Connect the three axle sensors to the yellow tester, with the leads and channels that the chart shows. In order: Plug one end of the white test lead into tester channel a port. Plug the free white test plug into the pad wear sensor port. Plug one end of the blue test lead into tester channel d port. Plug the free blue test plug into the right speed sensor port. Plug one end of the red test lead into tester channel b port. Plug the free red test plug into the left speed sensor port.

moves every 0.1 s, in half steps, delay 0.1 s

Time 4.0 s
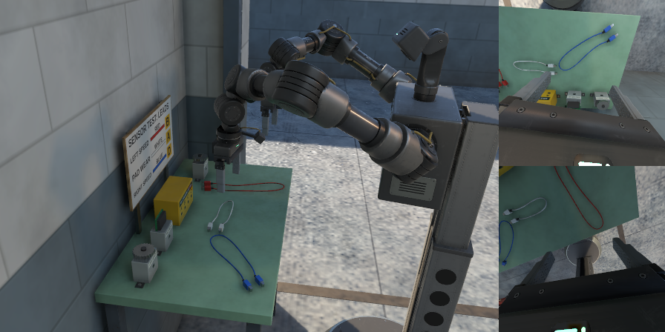C526 R521650628500600500532500595110e572571662 L487650525500600500468500405110e528568479

hold
R500496500 L500496500
R500486500e500486500 L500486500e500486500
R500472500e500472500 L500472500e500472500
R500458500e500460500 L500458500e500460500
R502450499e502454499 L503450501e503454501
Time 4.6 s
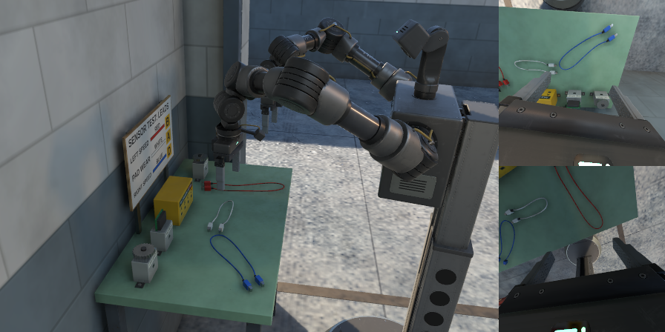C526 R521647628500600500532500595110e572568662 L487648525500600500468500405110e528565479

R502446499e504450498 L503446501e503450501
R502450499e502452499 L502450499e502454499
R500456500e500458500 L500456500e500458500
R500458500e500458500 L500458500e500458500
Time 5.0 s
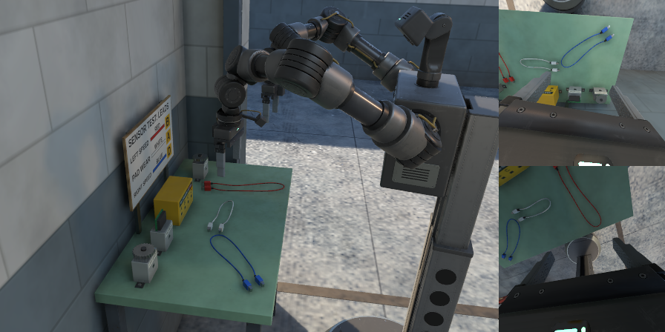C526 R521636628500600500532500595110e572559662 L488637525500600500468500405110e528555479

R500458500e500458500 L500458500e500458500
R501460502e500458500 L500460500e500458500
R500460500e498458501 L500460500e498458501
R500456500e498456501 L500456500e500456500
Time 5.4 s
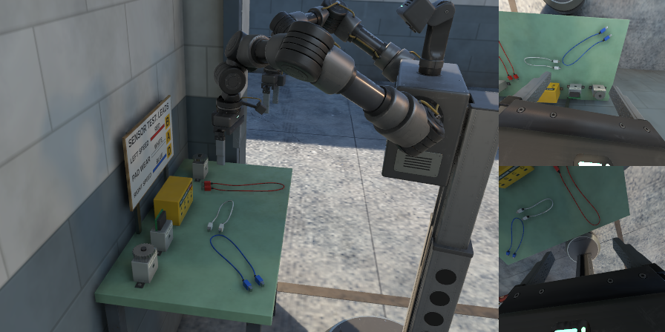C526 R521628628500600500532500595110e572550662 L487628525500600500468500405110e528546479

R500456500e500456500 L500454500e500456500
R500456500e500456500 L500454500e500456500
R502456499e500456500 L502456499e500456500
R502458499e499458503 L502460499e499458498
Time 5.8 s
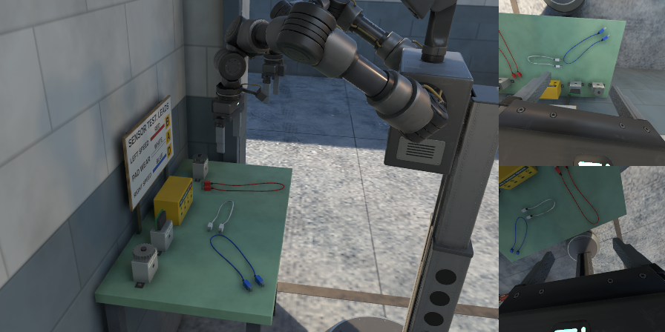C526 R521619628500600500532500595110e572541662 L487619525500600500468500405110e528537479

R501468502e497464504 L500470500e496462497
R501482502e497478504 L500482500e496478500
Le498492501
hold
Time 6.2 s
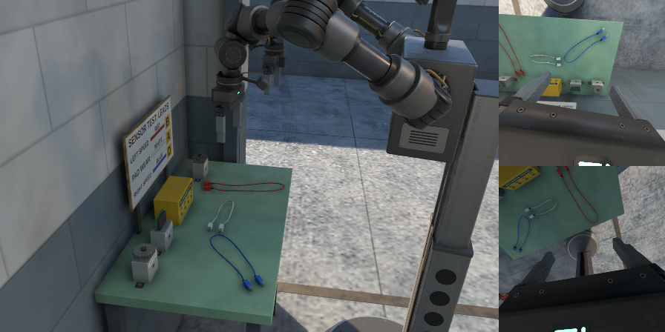C526 R521612629500600500532500595110e572534662 L487613525500600500468500405110e527530479

hold
hold
hold
hold
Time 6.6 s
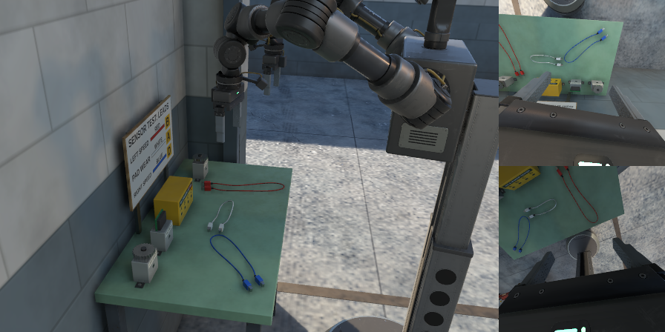C526 R521612629500600500532500595110e572534662 L487613525500600500468500405110e528530479

R500500500 L501500502 B500500495
B500500485
B500500473
B500500463
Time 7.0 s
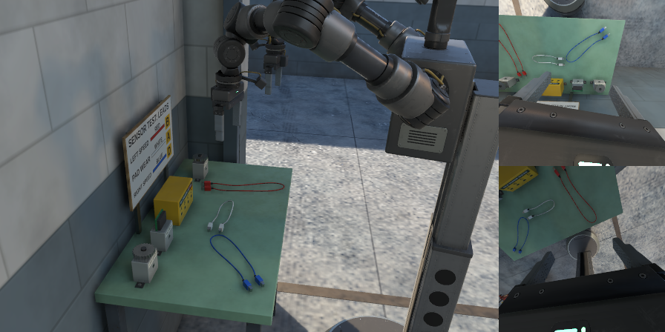C526 R523612631500600500535500594110e574534664 L486613529500600500466500406110e526530481

R504500507 L502498508 B500500454
B500500445
B500500438
L501498502 B500500432
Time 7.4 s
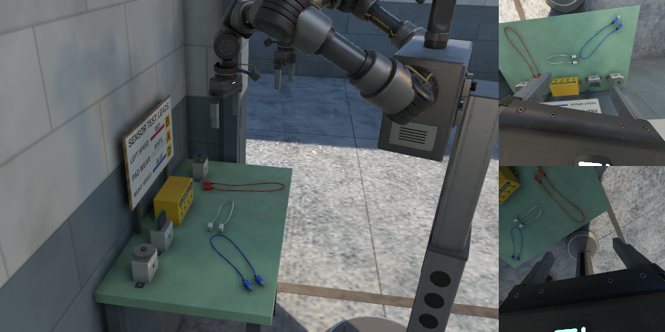C526 R535612649500600500548500588110e589534672 L484613553500600500452500412110e517530498

B500500426
R503498501 B500500423
B500500421
B500500421
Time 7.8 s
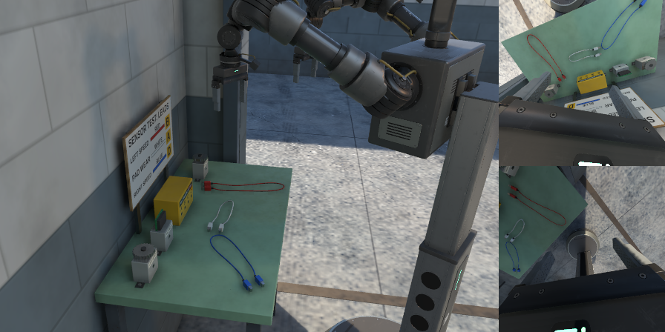C526 R558612670500600500566500575110e615534681 L487613589500600500434500425110e507530527

R503500501 L503498501 B500500422
B500500423
B500500427
B500500433
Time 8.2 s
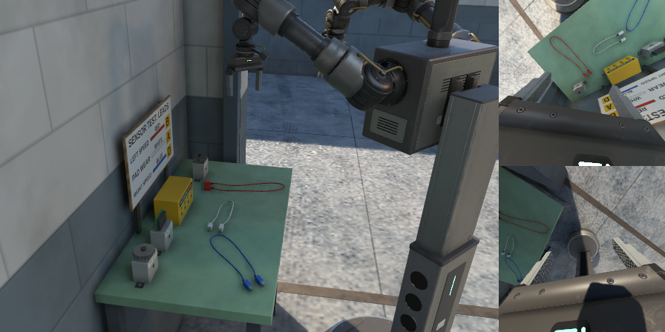C526 R587612687500600500582500557110e645534684 L498613625500600500418500443110e503530560

B500500439
R498498496 L498500496 B500500447
B500500456
B500500465
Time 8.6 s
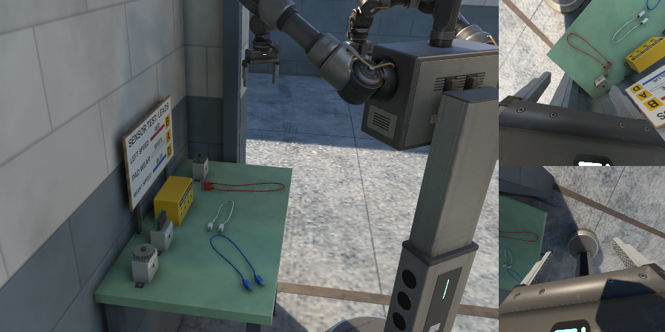C526 R611612695500600500591500542110e668534681 L512613649500600500409500458110e506530586

B500500475
R497500499 L498500496 B500500485
R495500498 L495500496
hold
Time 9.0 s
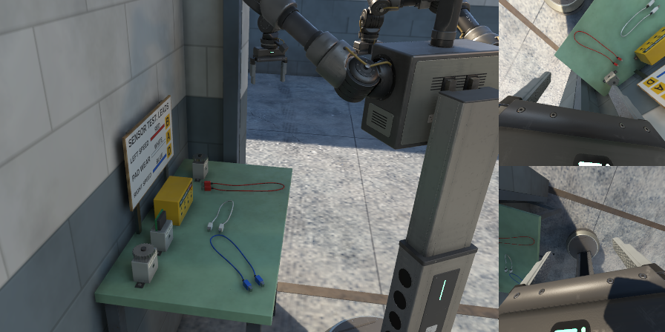C526 R620612697500600500593500536110e678534679 L519613657500600500407500464110e508530597

hold
hold
hold
hold
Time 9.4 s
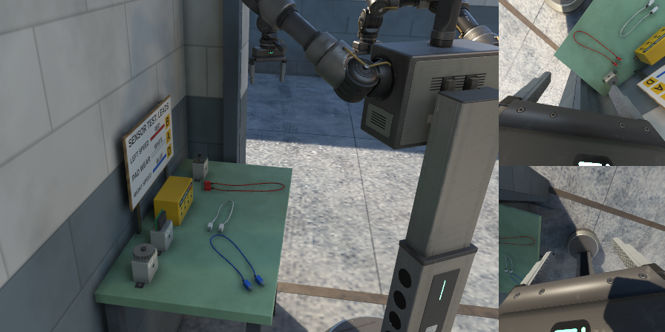C526 R619612696500600500593500536110e677534679 L518613656500600500407500464110e508530596

L498504487496502502460
L492512471493506504460
L483524446488510508460
L476538422485514510460
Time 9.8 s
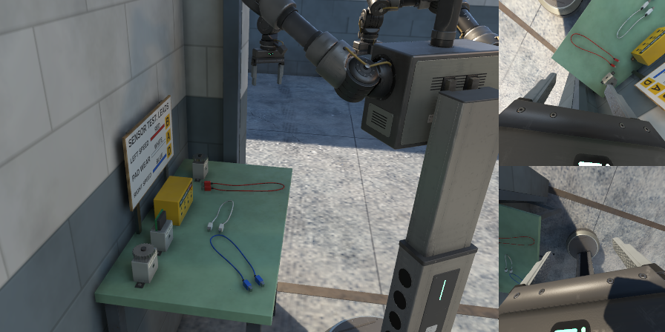C526 R619612696500600500593500536110e677534679 L517615653498600497406497467084e508530596

L474554405481516512460
L471566396480518514460e476518479
L473576395480518514467e477524485
L475582398480516514500
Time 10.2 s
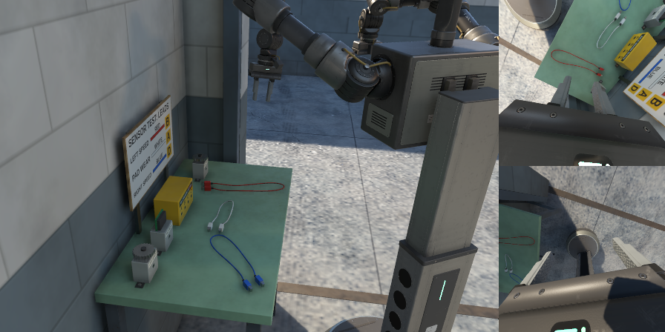C526 R619612696500600500593500536110e677534679 L511626633488598485403485479033e503533591

L475588403483514515500
L475590407485512514500
L477592411487510514500
L477594411485512514500e482560518
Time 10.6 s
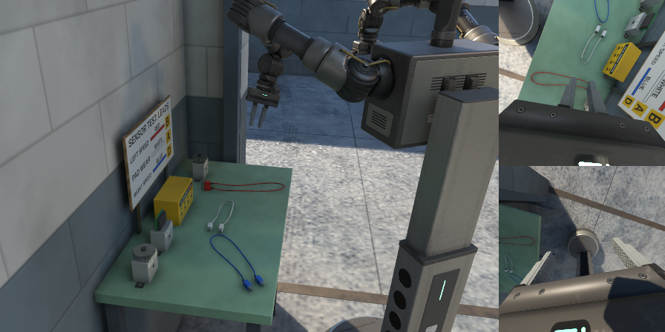C526 R619612696500600500593500536110e677534679 L506645614476594475404473491021e497542590

L476594413488512515500e488566524
L475596416488512515500e485582523
L476598418488510515500e483604520
L474598419489510517500e482612514
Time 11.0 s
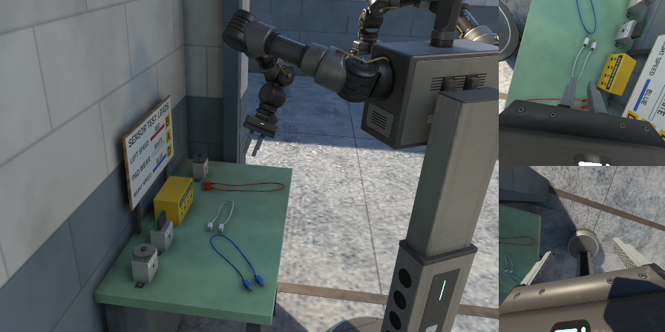C526 R619612696500600500593500536110e677534679 L501664596464588469407463502021e494556594

L471600421490510516500e488618506
Re498500501 L469600426492510515500e492620497
L468602429493508513500e494616483
L467600431496506509500e495600473
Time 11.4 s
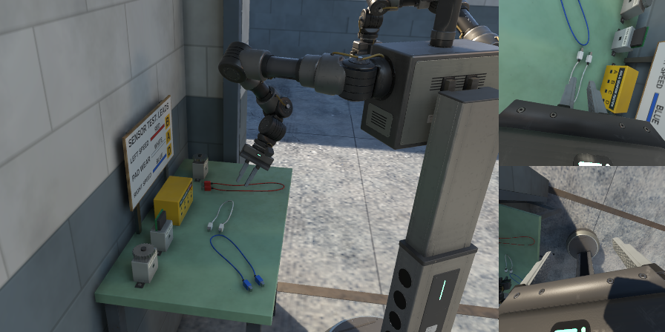C526 R619612696500600500593500536110e677534679 L495685580452581466412453511021e491581595

L466592439496504506500e493586461
L469576453e487568444
L477552469e487548444
L484532481e491526460
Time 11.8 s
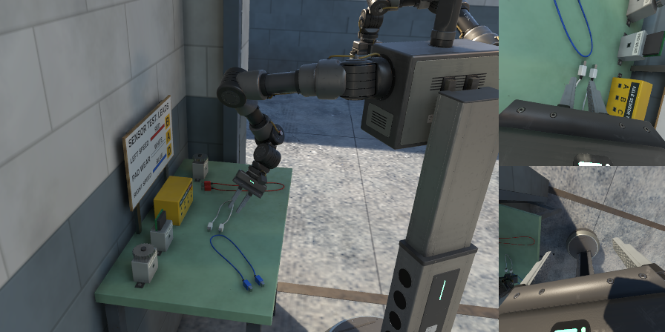C526 R619612696500600500593500536110e677534679 L489703569449578465414450514021e489599588

L495514494e496516475
L498506496e497510481
L500502500e497504490
L500502500e498500496
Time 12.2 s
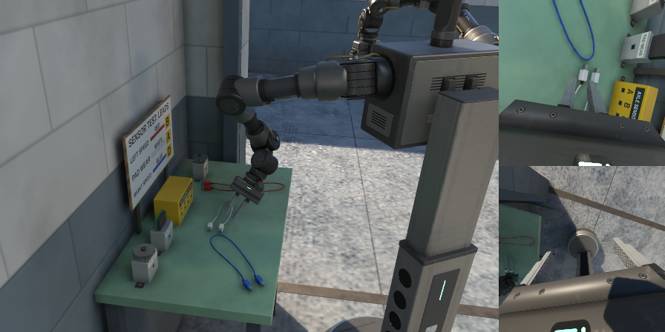C526 R619612696500600500593500536110e677534679 L487706567449578465414450514021e488603581

Le499500498
hold
hold
hold
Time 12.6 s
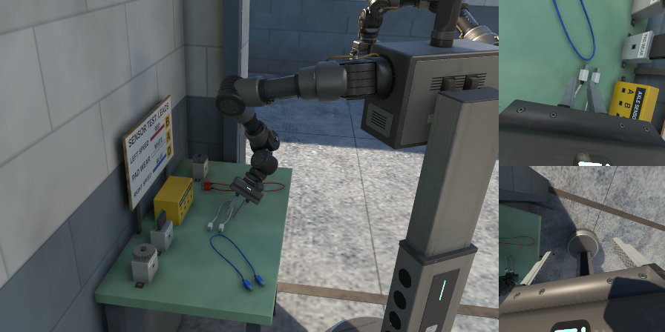C526 R619612696500600500593500536110e677534679 L487707567449579465414450514021e488603581

L488518490501500502500
L477534481e495526460
L473536478e494526454
L478528484e495518464
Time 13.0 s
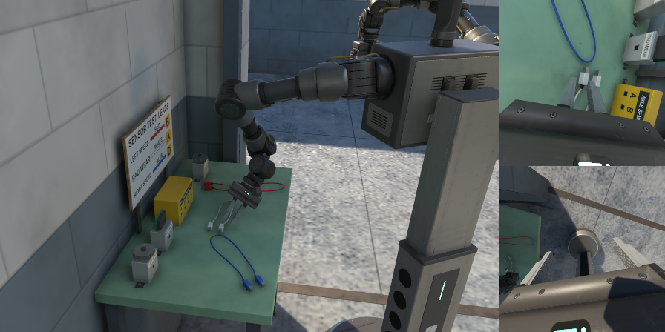C526 R619612697500600500593500536110e677534679 L484711565448578465415450514021e487606578

L487520491e497512477
L494512496e499510480
L497504499
hold
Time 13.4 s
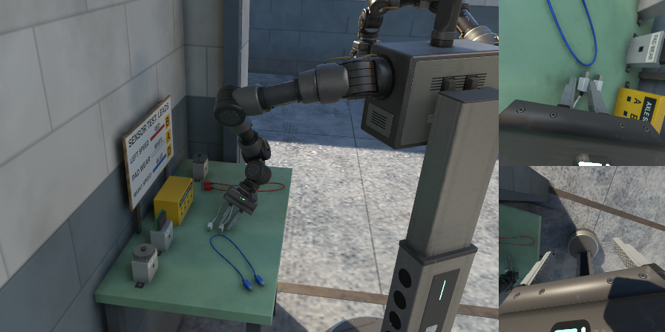C526 R619612696500600500593500536110e677534679 L482714563448578466415449514022e487609572

L499504498
hold
hold
L495504498
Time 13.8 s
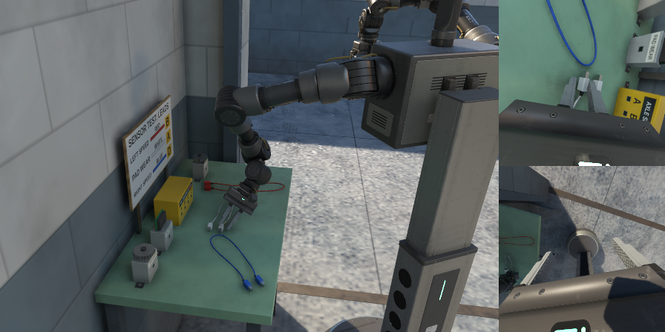C526 R619612696500600500593500536110e677534679 L482714563448578466415449514022e487609571

L491504500
L488504499
L489506501e496500488
L491506500e498506483
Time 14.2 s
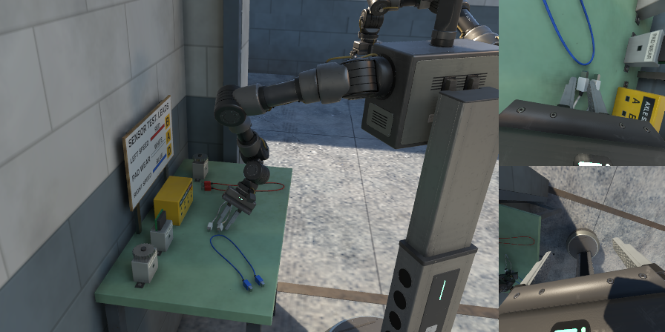C526 R619612696500600500593500536110e677534679 L480714563448578466415449514022e487609571

L493506499498498496500e497504481
L496506497496498484500
L497508499494500471500
L497508499495500464500
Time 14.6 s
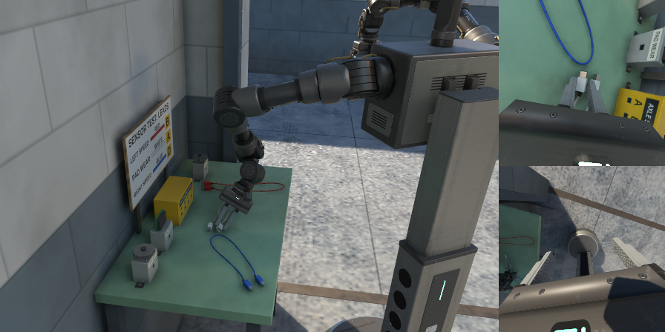C526 R619612696500600500593500536110e677534679 L478715563453581464412455514021e486608567

L497506499494500462500e489480456
L497506499494500462500
L497506499494500462500
L498504501495500464497
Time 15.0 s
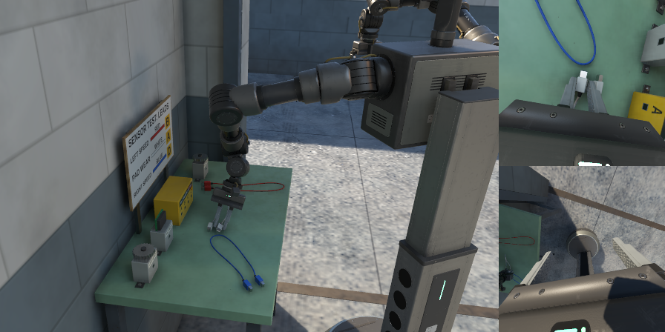C526 R619612696500600500593500536110e677534679 L478716563476589461403480515022e484604559

L498504501496500466496
L499502503498500479500
hold
L501500502499500498500
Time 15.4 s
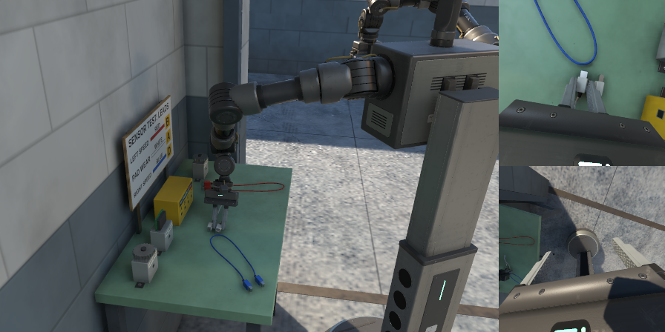C526 R619612696500600500593500536110e677534679 L477717563493591459401500516020e483603558

L500500500500500500490
L500500500500500500490
L500500500500500500492
L500500500500500500492
L500500500500500500492
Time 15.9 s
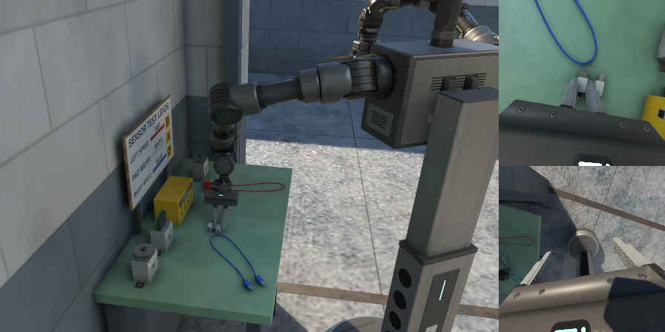C526 R619612696500600500593500536110e677534679 L477717563494591458401500516017e483603559

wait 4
L498490501501504502500
L496480502501510502500
L494470501500524500500
L491466500497536499500
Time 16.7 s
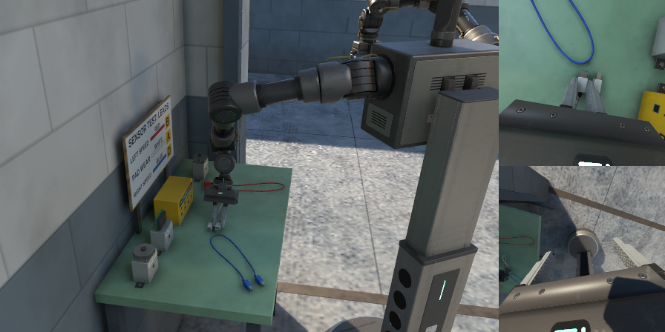C526 R619612696500600500593500536110e677534679 L477714564491591459402499521017e483602558

L487468505498550501500
L483472506500560500500
L482478509500566500500
L480484510500568500500
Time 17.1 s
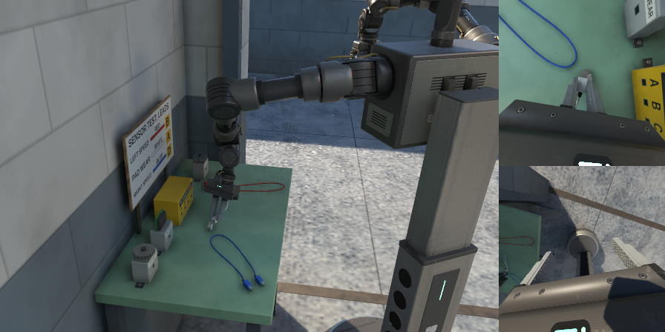C526 R619612696500600500593500536110e677534679 L474708565477591465416500555017e482597554

L480490513500566500500e497482472
L479494511500566500500
L480498513501568502500
L479500511501568502500
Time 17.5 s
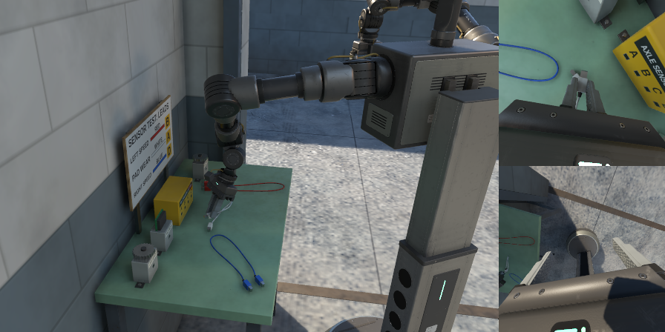C526 R619612696500600500593500536110e677534679 L469706567463591479451500587017e481594548

L477502512500566500500
L475506513500564500500
L472510515500558500500
L472512515500546500500
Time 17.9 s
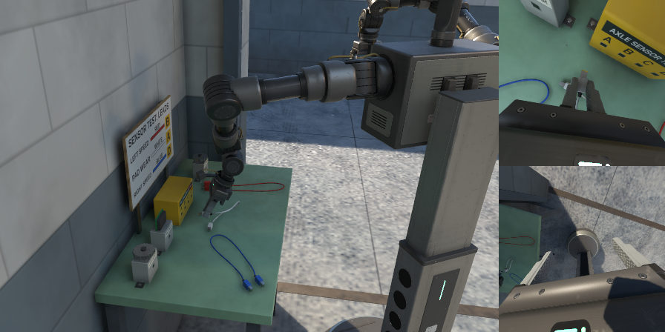C526 R619612696500600500593500536110e677534679 L465707570457590497494500600017e482592537

L477510512502530499500e506506477
L485508505503516501500
L491504500
L495502503500504500500
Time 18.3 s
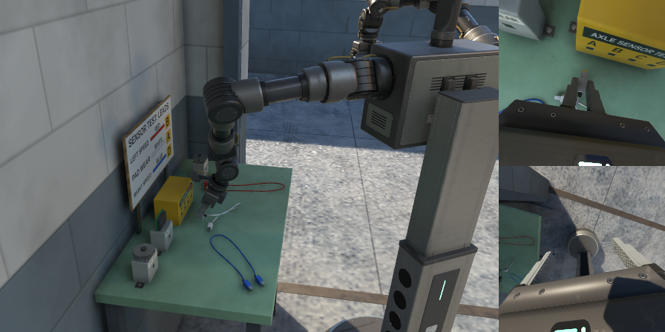C526 R619612696500600500593500536110e677534679 L460709572457590506513500599017e483592532

hold
hold
L500500500
hold
hold
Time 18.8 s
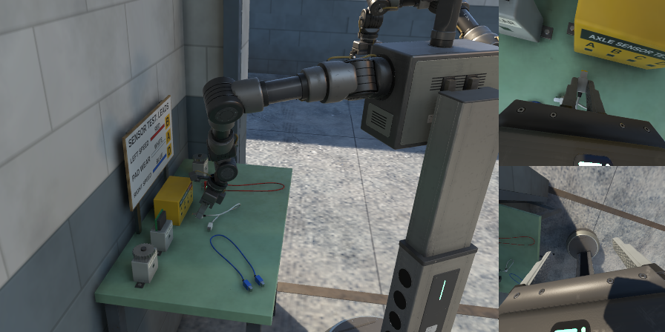C526 R619612696500600500593500536110e677534679 L460710572457590506515500599017e483592533

hold
L481500503498500496500
L462502506499500494500
L460502505
L471502504
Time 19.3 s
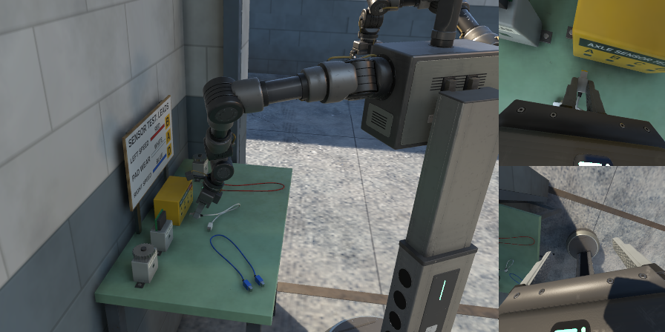C526 R619612696500600500593500536110e677534679 L456710572460591506515500599017e483592533

L479500504
L485498501
L489498501
L492498502
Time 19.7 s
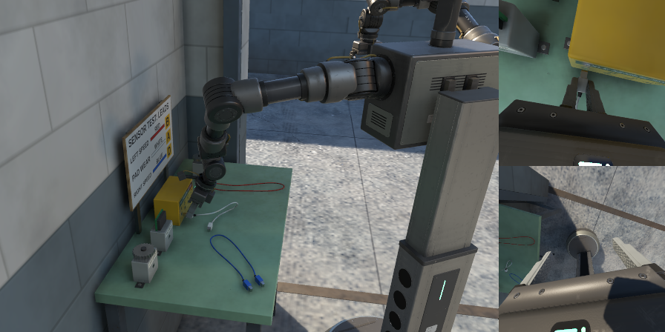C526 R619612696500600500593500536110e677534679 L451710573460592506515500599017e483593534

L490500503
L487500502
L483502502501500502500
L477502503500498504500
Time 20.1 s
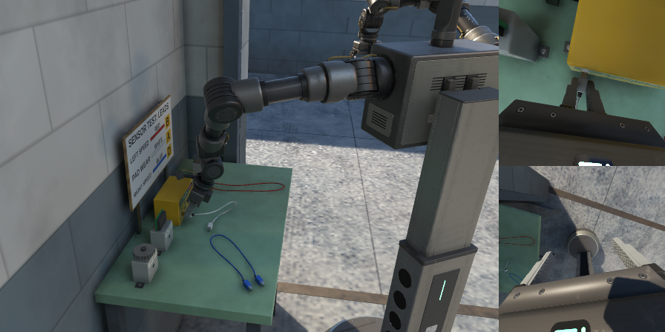C526 R619612696500600500593500536110e677534679 L449710573460592506515500599017e483593535

L473502505501498506500
L469500505501500506500
L473500505501500506500
L475500504
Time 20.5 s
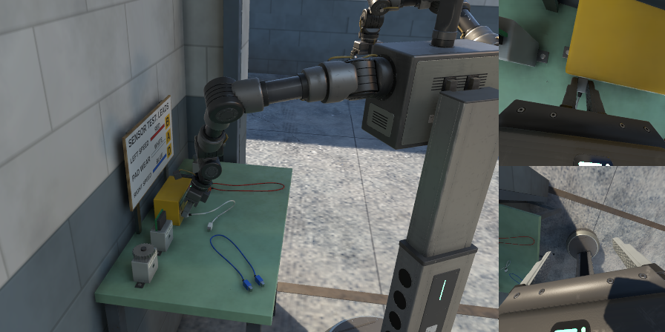C526 R620612696500600500593500536110e677534679 L447710574459591506515500599017e482593536

hold
hold
L486502503501498502500
L496502500502498499500
L502502499501498497500
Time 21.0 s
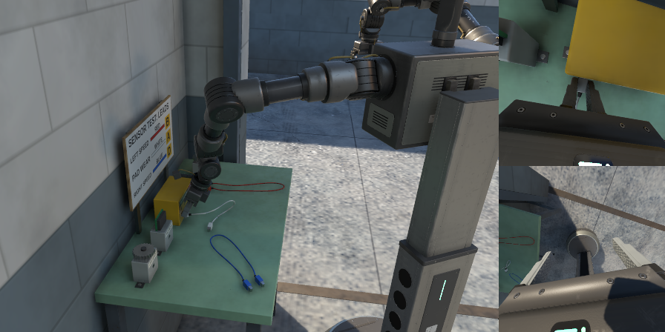C526 R620612696500600500593500536110e677534679 L447710574460591506515500599017e482593536

L506502499
L509502500
hold
hold
